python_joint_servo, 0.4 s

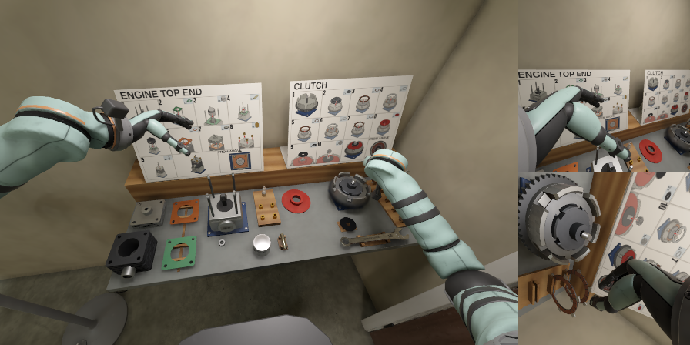R joints 19 42 -3 103 28 -92 0, 510 -493 988, 9 -85 -53, 95 24 -22, 10, tips 13 24 105, 13 56 106, 6 37 62. L joints 58 65 -36 123 80 -61 108, 479 88 1195, 6 -78 -62, -100 -4 -4, 81, tips 13 10 103, 18 -89 104, 3 -89 105. Torso joints 315. Base. Camera 105 -12 1447, 69 -11 -71, -14 -99 1
right.servo_j([0.324, 0.740, -0.054, 1.795, 0.483, -1.603, 0.006])
right.gripper.move(0.010)
right.move_thumb(0.013, 0.024, 0.105)
right.move_index(0.013, 0.056, 0.106)
right.move_middle(0.006, 0.037, 0.062)
left.servo_j([1.005, 1.130, -0.621, 2.155, 1.398, -1.064, 1.886])
left.gripper.move(0.081)
left.move_thumb(0.013, 0.010, 0.103)
left.move_index(0.018, -0.089, 0.104)
left.move_middle(0.003, -0.089, 0.105)
torso.move(0.315)
base.move(0.000, 0.000, 0.000)

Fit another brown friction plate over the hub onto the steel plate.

right.servo_j([0.378, 0.686, 0.069, 1.691, 0.507, -1.589, 0.138])
